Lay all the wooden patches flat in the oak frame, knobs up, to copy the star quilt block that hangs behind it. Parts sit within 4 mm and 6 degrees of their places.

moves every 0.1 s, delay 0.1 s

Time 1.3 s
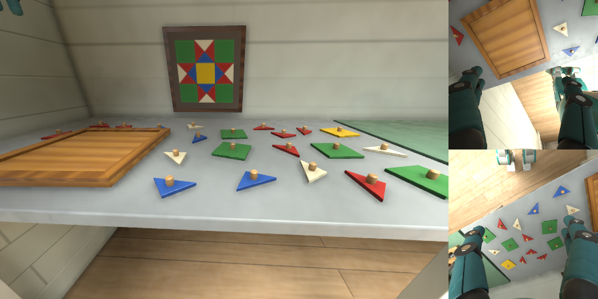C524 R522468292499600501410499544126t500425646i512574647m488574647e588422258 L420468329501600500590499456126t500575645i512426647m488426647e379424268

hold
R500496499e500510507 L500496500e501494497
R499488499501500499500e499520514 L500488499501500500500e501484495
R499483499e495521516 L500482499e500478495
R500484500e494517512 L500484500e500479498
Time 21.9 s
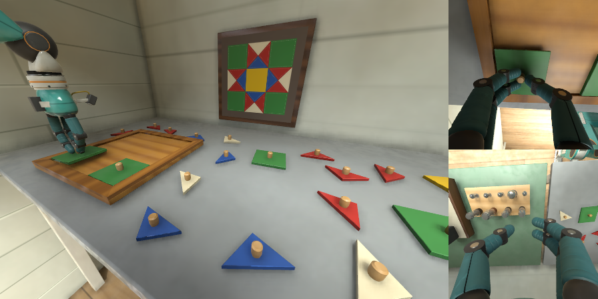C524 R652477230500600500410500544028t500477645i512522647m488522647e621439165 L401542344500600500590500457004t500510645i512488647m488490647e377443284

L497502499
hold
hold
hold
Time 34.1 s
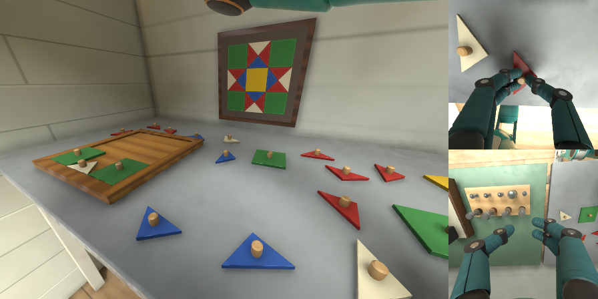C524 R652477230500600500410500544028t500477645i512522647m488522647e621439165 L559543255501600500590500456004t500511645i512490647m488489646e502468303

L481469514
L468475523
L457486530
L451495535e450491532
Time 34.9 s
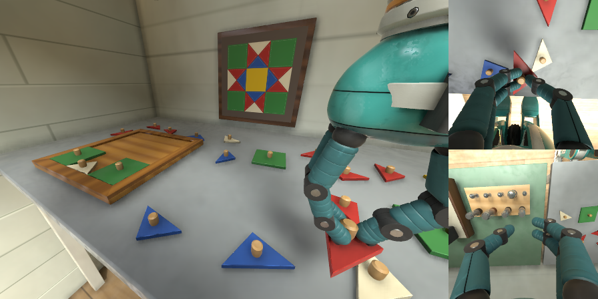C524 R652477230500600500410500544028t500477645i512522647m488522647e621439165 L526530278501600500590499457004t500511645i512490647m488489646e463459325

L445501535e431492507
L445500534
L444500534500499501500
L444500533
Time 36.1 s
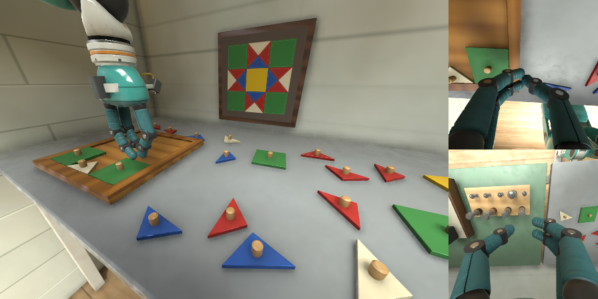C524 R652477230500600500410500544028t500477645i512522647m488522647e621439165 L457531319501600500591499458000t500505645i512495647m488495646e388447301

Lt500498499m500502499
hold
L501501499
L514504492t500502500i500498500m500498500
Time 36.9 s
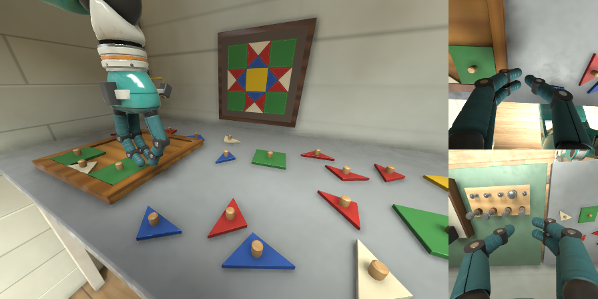C524 R652477230500600500410500544028t500477645i512522647m488522647e621439165 L470533311500600500590500457015t500517645i512485646m488485646e401453313

L547500472500501500500e553510530
L548501472e557511527
L546504471499501500500e561513521
L542504476500502499500
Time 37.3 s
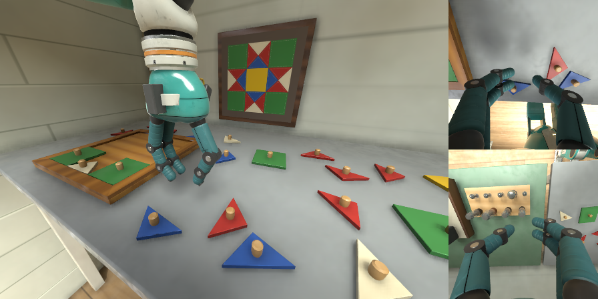C524 R652476230500600500410500544028t500477645i512522647m488522647e621439165 L491533298500600500589500455029t500524645i512478646m488477646e425457325

L534509479
L519508488
L507503496
hold
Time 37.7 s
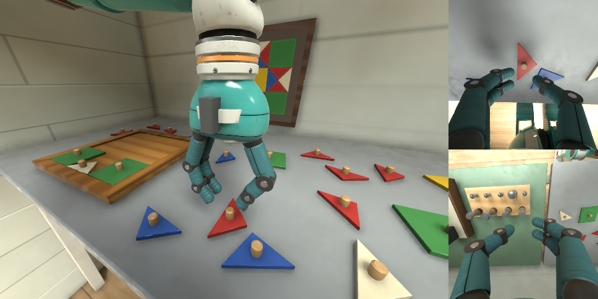C524 R652477230500600500410500544028t500477645i512522647m488522647e621439165 L503536291500600500589500454030t500524645i512478646m488477646e438461327

hold
L503511504t500498500i500503500m500503500
L506521507t500496500i500504500m500504500
L504522505i500504500m500504500
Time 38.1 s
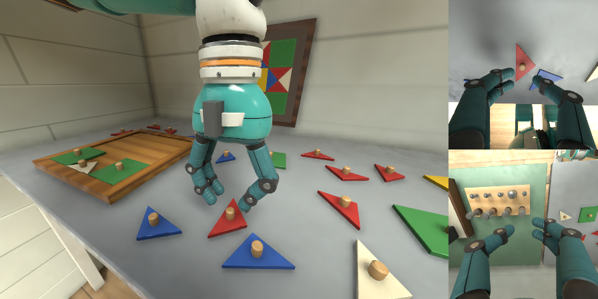C524 R652477230500600500410500544028t500477645i512522647m488522647e621439165 L504540292500600500589500454027t500523645i512479646m488478646e439464327

L501517502t500496500i500504500m500504500
L500509500t500496500i500504500m500504500
Lt500496500i500504500m500504500
L500500500t500496500i500504500m500504500
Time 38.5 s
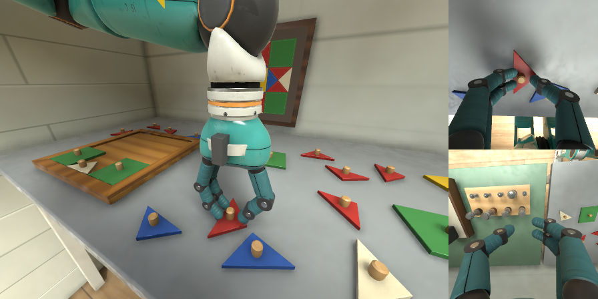C524 R652477230500600500410500544028t500477645i512522647m488522647e621439165 L504545293500600500589500454018t500518645i512484646m488483646e440468327

Lt500496500i500504500m500504500
Lt500496500i500504500m500504500
Lt500496500i500504500m500504500
Lt500496500i500504500m500504500
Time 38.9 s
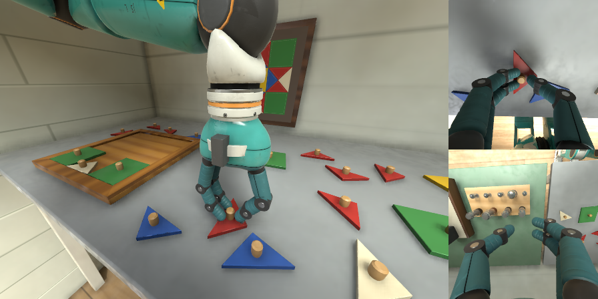C524 R652477230500600500410500544028t500477645i512522647m488522647e621439165 L504545293501600500589500454008t500513645i512488646m488488646e439468327

L500498500t500498500i500505500m500505500
L500490500t500499500i500501500m500501500
L499481501t500497499i500502499m500501499
L491474505
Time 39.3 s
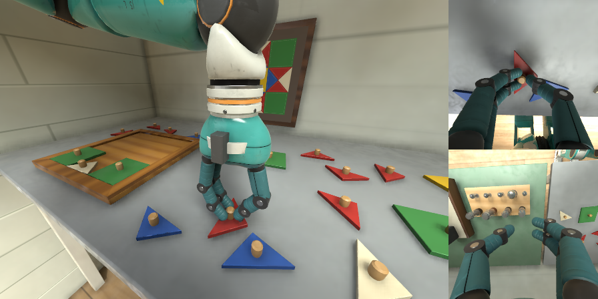C524 R652477230500600500410500544028t500477645i512522647m488522647e621439165 L504542293501600500589499454005t500512646i512490647m488490647e439465327

L481471509t500495499i500503499m500503499e474475496
L468476516500499501500e459476492
L458485521e447482486
L451493524500499500500e438488479
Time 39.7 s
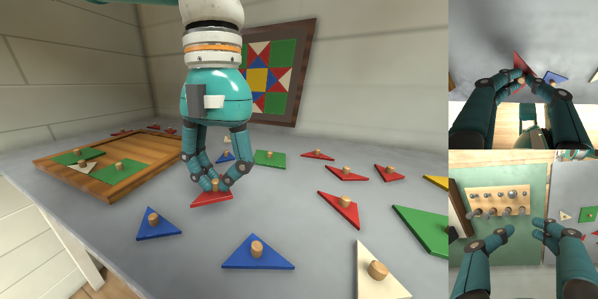C524 R652477230500600500410500544028t500477645i512522647m488522647e621439165 L494532299500600500589500455004t500511646i512490647m488490647e422456324

L448498526500499500500e438486472
L448501526
L447499528500499501500
L447501526
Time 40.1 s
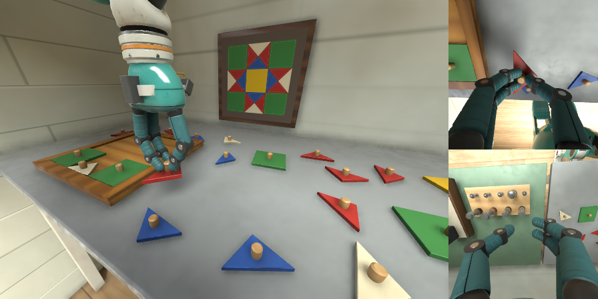C524 R652478230500600500410500544028t500477645i512522647m488522647e621439165 L472532310500600500590500456004t500511646i512490647m488490647e396451310

L447499527500499500500
L447500527500499500500
L447500527
L448500527501499501500
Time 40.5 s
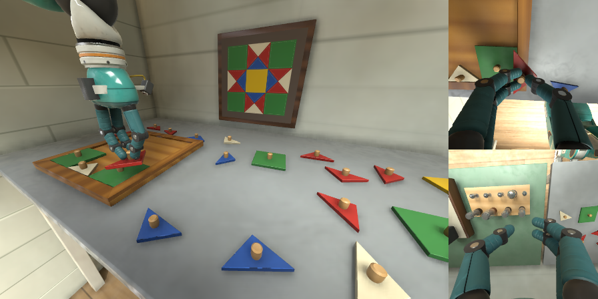C524 R652478230500600500410500544028t500477645i512522647m488522647e621439165 L448532322501600500590499457004t500511646i512490647m488490647e382445293

L448500527e485494473
L450501525500499500500
L453502524500499500500
L460505521
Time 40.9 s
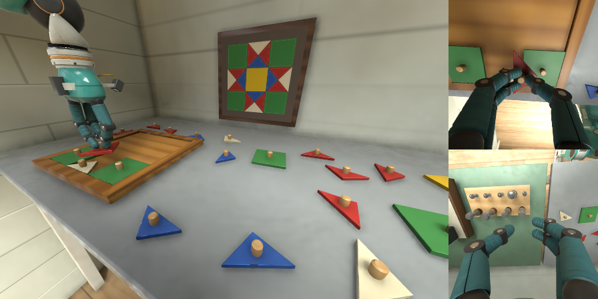C524 R652476230500600500410500544028t500477645i512522647m488522647e621439165 L426531333501600500591499459004t500511646i512490647m488490647e377441284

L468511516500499501500
L482508509
hold
hold
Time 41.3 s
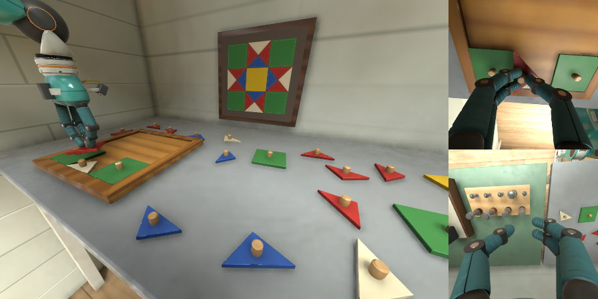C524 R652476230500600500410500544028t500477645i512522647m488522647e621439165 L415534339500600500592500460004t500511646i512490647m488490647e377442283

hold
hold
hold
L501509499500501500500
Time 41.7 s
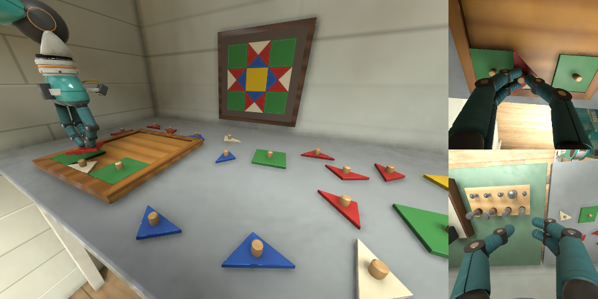C524 R652476230500600500410500544028t500477645i512522647m488522647e621439165 L415534339500600500592500460004t500511646i512490647m488490647e377442283

L501517498500502500500
L501517498500502500500
L500513499
L497509498
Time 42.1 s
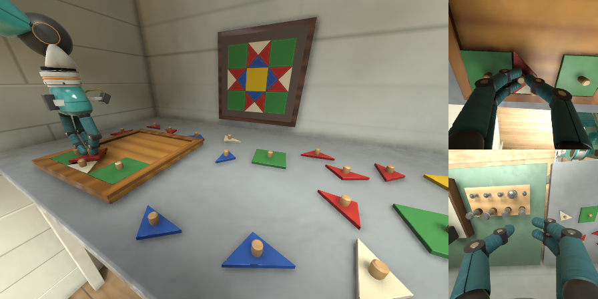C524 R652476230500600500410500544028t500477645i512522647m488522647e621439165 L415540338500600500591500458004t500511646i512490647m488490647e377443286

L495505498
hold
L499500499
hold
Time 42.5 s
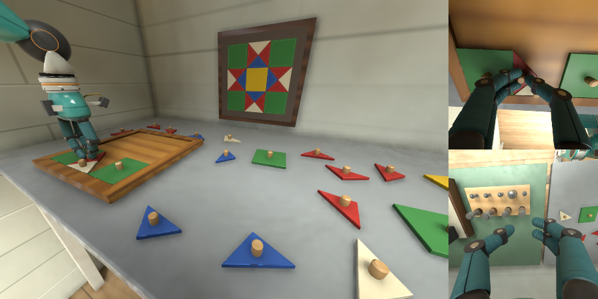C524 R652476230500600500410500544028t500477645i512522647m488522647e621439165 L414542338500600500591500458004t500511646i512490647m488490647e377443285

hold
Lt500498499m500502499
L500499500t500499500i500501500m500501500
Lt500501500i500499500m500499500
Lt500502500i500498500m500498500
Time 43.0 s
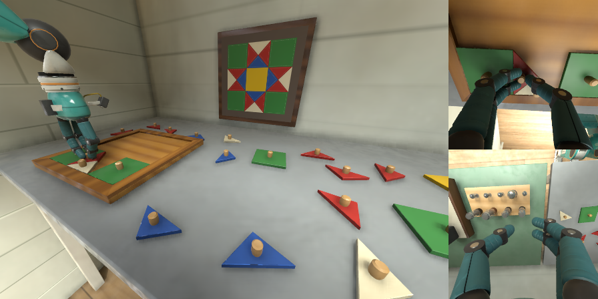C524 R652476230500600500410500544028t500477645i512522647m488522647e621439165 L414541338500600500591500458005t500512646i512489647m488489647e377443285

L500499500t500503500i500496500m500496500
L500497500t500504500i500495500m500495500
L500488500t500511500i500489500m500489500
L503480499m500491500
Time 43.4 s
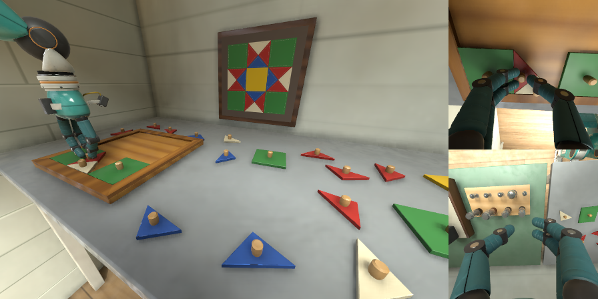C524 R652476230500600500410500544028t500477645i512522647m488522647e621439165 L414539338500600500591500458017t500517646i512483647m488483647e377442284

L517481495i500494499
L532487490t500502499
L545495486
L553499483
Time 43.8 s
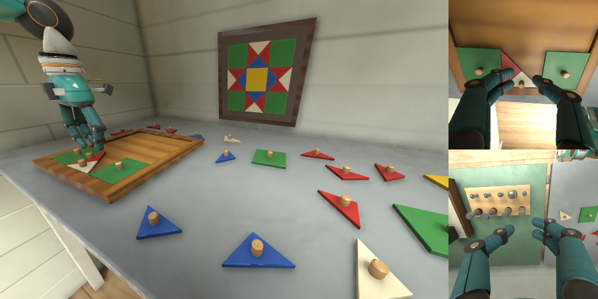C524 R652476230500600500410500544028t500477645i512522647m488522647e621439165 L426533334500600500591500458029t500523645i512478646m488477647e378442286

L558500482500499499500
L558500482e520511532
L559500482e526511536
L559500482e532511538
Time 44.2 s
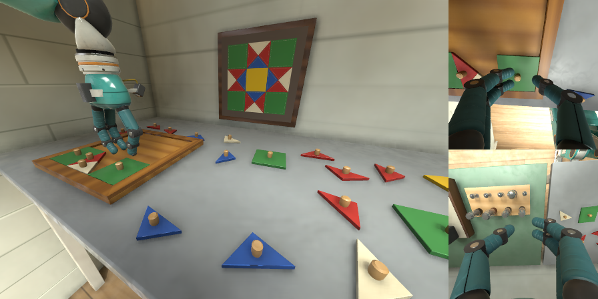C524 R652477230500600500410500544028t500477645i512522647m488522647e621439165 L452533326500600501591500458029t500523645i512477646m488477647e386447299

L559501481
L560499481
L559500481
L559500482500499500500
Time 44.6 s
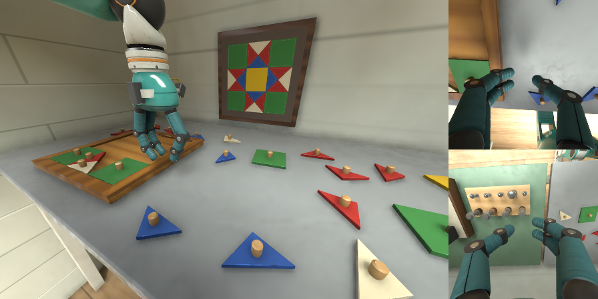C524 R652476230500600500410500544028t500477645i512522647m488522647e621439165 L477533317500600500591500458029t500523645i512477646m488477647e405453316

L560500482e559510528
L559500481e560508522
L559500481e562508516
L559501481e562508510
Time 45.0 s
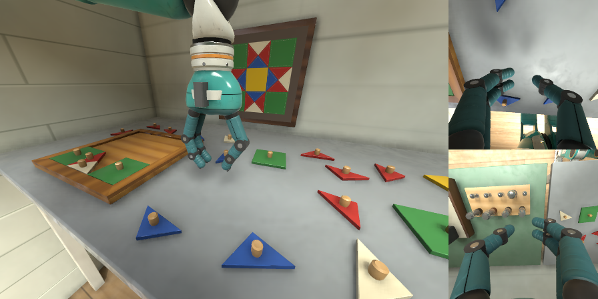C524 R652476230500600500410500544028t500477645i512522647m488522647e621439165 L503533309499600500591501459029t500523645i512477646m488477647e432458326

L559500482e563507504
L559500482500499499500e561507499
L560500481e561507494
L560499481e560506488
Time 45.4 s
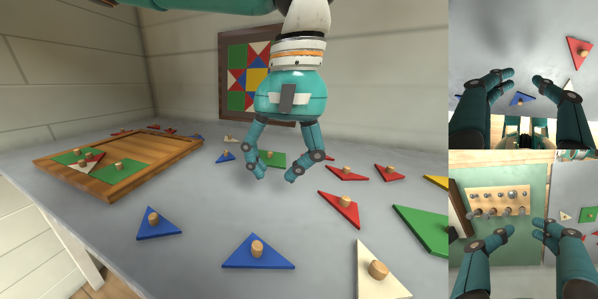C524 R652477230500600500410500544028t500477645i512522647m488522647e621439165 L529533301499600500592501460029t500523645i512477646m488477647e460461326

L559499482e556504484
L559500482
L559501481
L559500482
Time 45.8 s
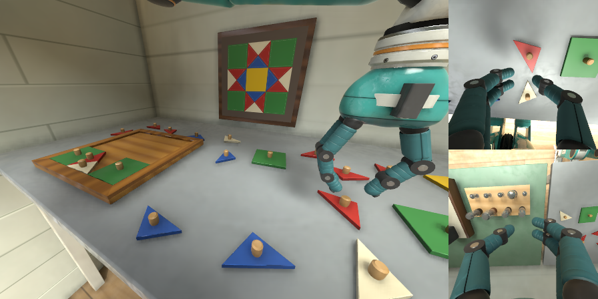C524 R652477230500600500410500544028t500477645i512522647m488522647e621439165 L555533292499600500592501460029t500523645i512477646m488477647e485463317

L556501483500499499500
L552502484
L545505486
L535509490
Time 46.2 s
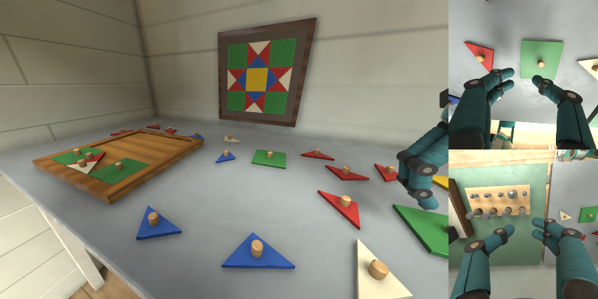C524 R652477230500600500410500544028t500477645i512522647m488522647e621439165 L578534285499600499592501461029t500523645i512477646m488477647e505466301

L521507495
hold
hold
hold
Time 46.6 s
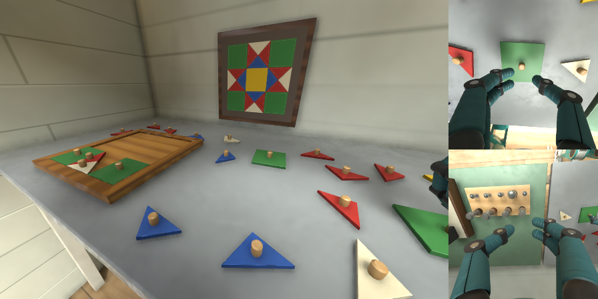C524 R652477230500600500410500544028t500477645i512522647m488522647e621439165 L583536283500600500592500461029t500523645i512477646m488477647e509468296

hold
L500500500
L501506502t500496500i500504500m500506499
L503516507
L504521507t500496500i500504500
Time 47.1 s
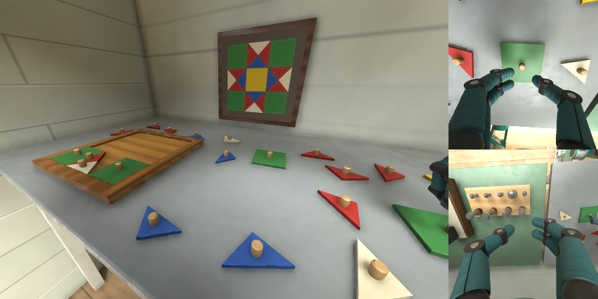C524 R652477230500600500410500544028t500477645i512522647m488522647e621439165 L583538284500600500592500461025t500522645i512479646m488480647e510470295

L502519503t500496500i500504500m500505500
L500513501t500496500i500504500
Lt500496500i500504500m500504500
Lt500496500i500504500m500505500
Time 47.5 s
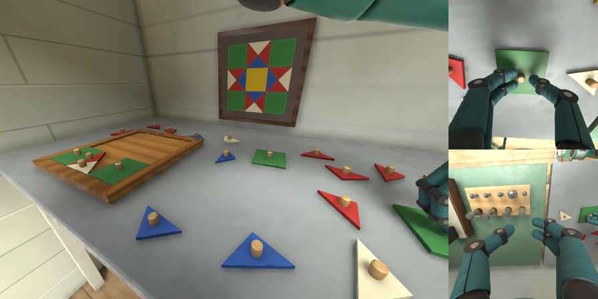C524 R652477230500600500410500544028t500477645i512522647m488522647e621439165 L584545286500600500592500461015t500517645i512484646m488485646e510473294

Lt500496500i500504500
Lt500496500i500504500m500504500
Lt500496500i500504500m500505500
Lt500501500i500504500m500501500
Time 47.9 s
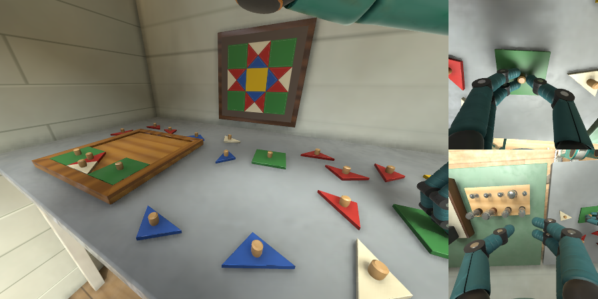C524 R652477230500600500410500544028t500477645i512522647m488522647e621439165 L584545286500600500592500461007t500512645i512488646m488489647e510473294

Lt500501500i500505500m500499500
L500495500t500497499i500501500m500503499
L500486500t500494498
L495476503i500499499
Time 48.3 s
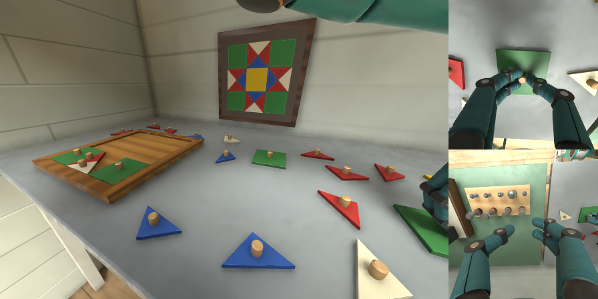C524 R652477230500600500410500544028t500477645i512522647m488522647e621439165 L584543286500600500592500461005t500512645i512490647m488490647e510471294

L486470508t500496499i500501499m500503499
L474472517t500497499i500502498
L462481524i500503499m500504498
L453490530
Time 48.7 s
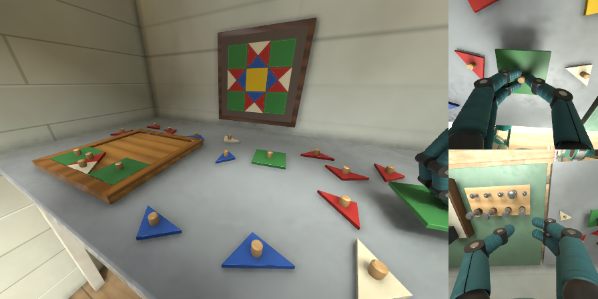C524 R652477230500600500410500544028t500477645i512522647m488522647e621439165 L576532291501600500592500461004t500511645i512489646m488490647e499464306

L448497533500501501500
L447501534
L446501534
L446500534
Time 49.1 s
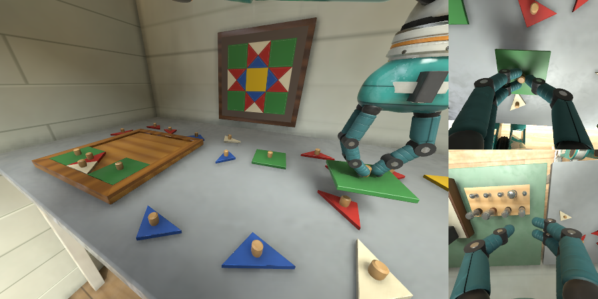C524 R652477230500600500410500544028t500477645i512522647m488522647e621439165 L554531305500600501592500460004t500511645i512490646m488490646e477462321

L447500533
L447500534
L447500534e446494509
L447500534e447493504
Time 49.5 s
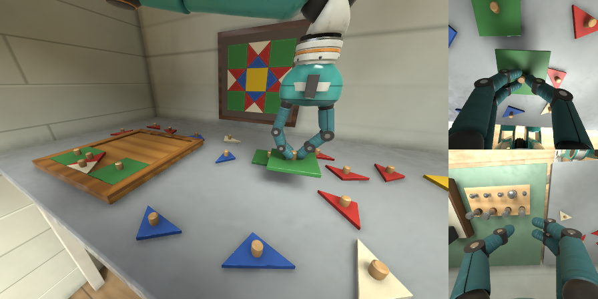C524 R652477230500600500410500544028t500477645i512522647m488522647e621439165 L531530320500600500592500460004t500511645i512490646m488490646e453460327

L447500534500501501500e448496501
L448499533e451495497
L446501533e451495494
L448498534
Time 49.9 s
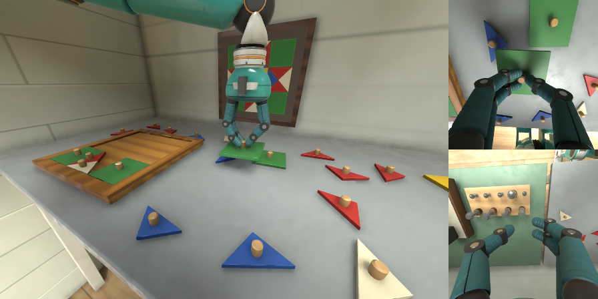C524 R652477230500600500410500544028t500477645i512522647m488522647e621439165 L507531335500600500591500459004t500511645i512490646m488490646e431458326

L446502534
L447499535500501500500
L447500534
L448501533
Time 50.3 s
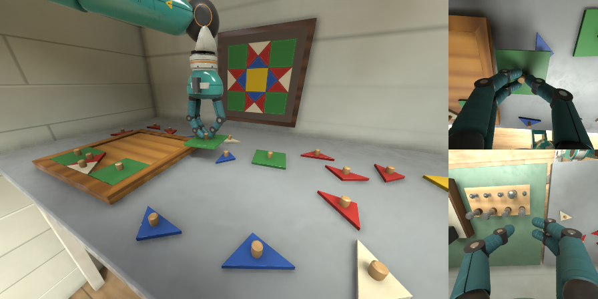C524 R652477230500600500410500544028t500477645i512522647m488522647e621439165 L484531350500600500591500458004t500511645i512490646m488490646e414457321

L451501531
L457504527
L463509524e490499495
L475509516500501501500
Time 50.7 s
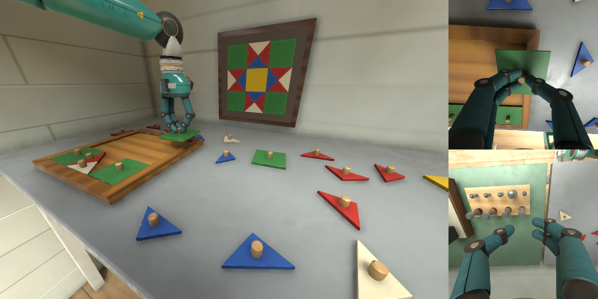C524 R652477230500600500410500544028t500477645i512522647m488522647e621439165 L464532363501600500591499458004t500511645i512490646m488490646e406457317

L489504507
hold
hold
hold
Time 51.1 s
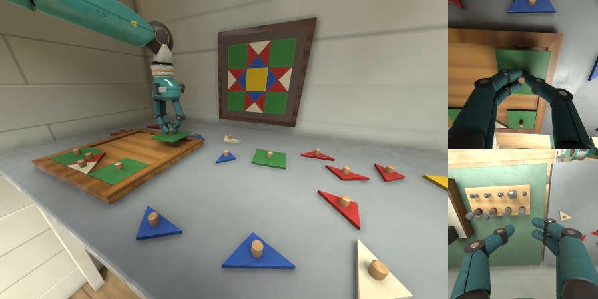C524 R652477230500600500410500544028t500477645i512522647m488522647e621439165 L459534366500600500591500458004t500511645i512490646m488490646e405457317

hold
L501509500
L501516500500501500500
L500517500
L500513500m500503500
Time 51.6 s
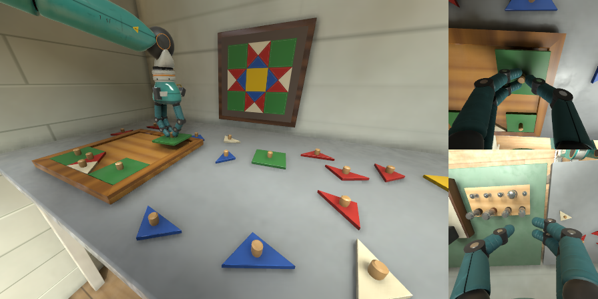C524 R652477230500600500410500544028t500477645i512522647m488522647e621439165 L460538366500600500590500457004t500511645i512490646m488490646e406459317

L502509501
L504505501
L503502501
hold
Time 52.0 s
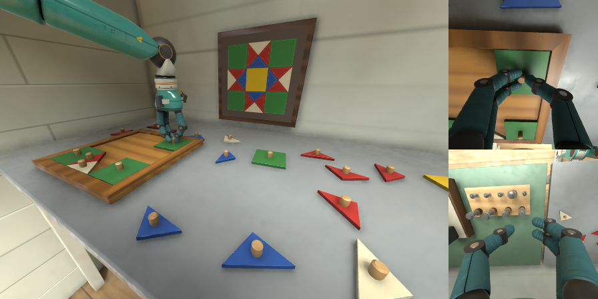C524 R652477230500600500410500544028t500477645i512522647m488522647e621439165 L460542366500600500590500457004t500511645i512490646m488490647e407460318

hold
Lt500499499i500501499m500502499
Lt500501500i500501500m500501500
L501499500t500502500i500498500m500498500
Lt500503500i500497500m500497500
L501499501t500504500i500496500m500496500
L501497501t500508500i500492500m500490499
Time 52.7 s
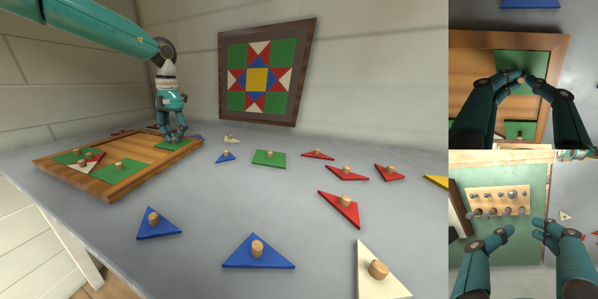C524 R652477230500600500410500544028t500477645i512522647m488522647e621439165 L461542366500600500590500457009t500513645i512487646m488488647e407460318

L500487500t500509500i500490500m500487499
L502479499m500489499
L515481495i500496500m500496500
L531488491500499500500m500501500
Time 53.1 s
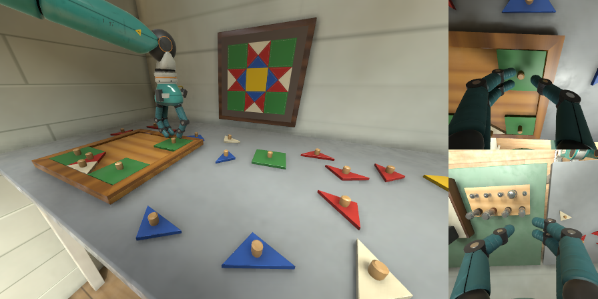C524 R652476230500600500410500544028t500477645i512522647m488522647e621439165 L462535366500600500590500457029t500522645i512478646m488475647e407458318

L543495488500498500500
L549498486500498500500
L552500484500498500500e534502513
L555500484500498500500
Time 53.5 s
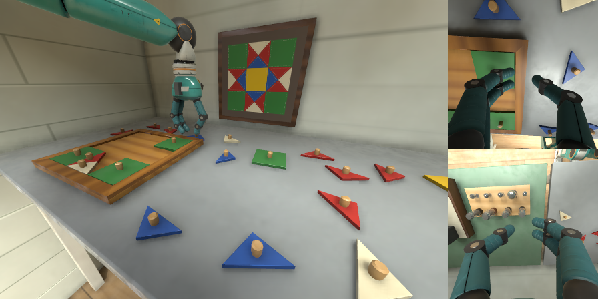C524 R652477230500600500410500544028t500477645i512522647m488522647e621439165 L481533360500600500591500459029t500523645i512478646m488477647e419459323

L556500484500498500500
L556500484500498499500
L555500485500498499500
L554500484500498500500
